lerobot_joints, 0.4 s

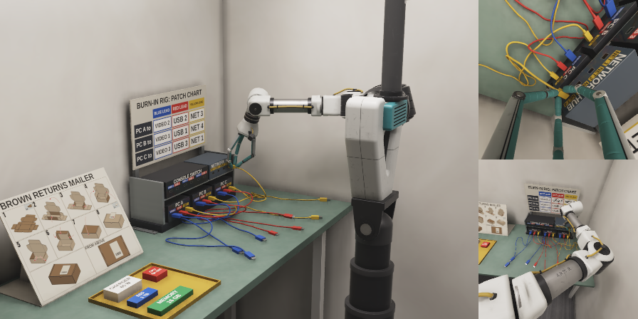R joints 73 56 -75 81 70 -70 15, 727 -465 148, 36 -3 -93, 92 18 35, 11, tips 0 -6 198, 16 9 201, -11 6 200. Torso joints 417. Base. Camera -510 1583 781, 50 -83 -25, -86 -51 0
{"j1.pos": 73.3, "j2.pos": 55.9, "j3.pos": -75.0, "j4.pos": 80.5, "j5.pos": 69.8, "j6.pos": -70.1, "j7.pos": 15.5, "grip.pos": 7, "thumb_x.pos": 0.0, "thumb_y.pos": -5.6, "thumb_z.pos": 198.4, "index_x.pos": 15.9, "index_y.pos": 8.7, "index_z.pos": 201.2, "middle_x.pos": -10.9, "middle_y.pos": 6.3, "middle_z.pos": 199.8, "t1.pos": 416.9, "forward.pos": 0.0, "left.pos": 0.0, "turn_left.pos": 0.0}

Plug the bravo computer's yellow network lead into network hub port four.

{"j1.pos": 74.6, "j2.pos": 64.7, "j3.pos": -72.1, "j4.pos": 93.1, "j5.pos": 74.5, "j6.pos": -74.2, "j7.pos": 10.0, "grip.pos": 4, "thumb_x.pos": 0.0, "thumb_y.pos": -2.2, "thumb_z.pos": 194.2, "index_x.pos": 15.7, "index_y.pos": 8.6, "index_z.pos": 201.1, "middle_x.pos": -10.4, "middle_y.pos": 6.0, "middle_z.pos": 199.4, "t1.pos": 416.9, "forward.pos": 0.3, "left.pos": 0.0, "turn_left.pos": 0.0}
